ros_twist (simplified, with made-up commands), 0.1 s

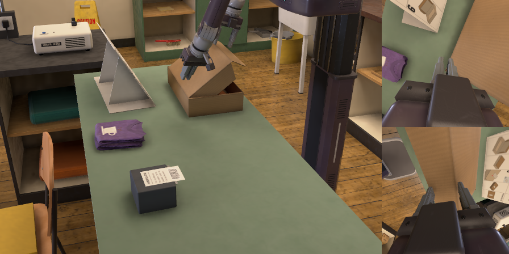R 356 -46 221, 30 0 -96, 95 2 30, 60. L 559 144 165, 29 -40 -87, -95 -25 -20, 12. Base. Camera 910 1769 815, -20 -86 -47, -97 23 -1

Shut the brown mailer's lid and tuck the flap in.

right_twist: {linear: {x: 0.000, y: 0.000, z: 0.000}, angular: {x: 0.00, y: 0.00, z: 0.00}}
right_gripper: {position: 0.060}
left_twist: {linear: {x: 0.046, y: -0.170, z: -0.051}, angular: {x: 0.23, y: -0.05, z: -0.46}}
left_gripper: {position: 0.000}
cmd_vel: {linear: {x: 0.000, y: 0.000}, angular: {z: 0.00}}
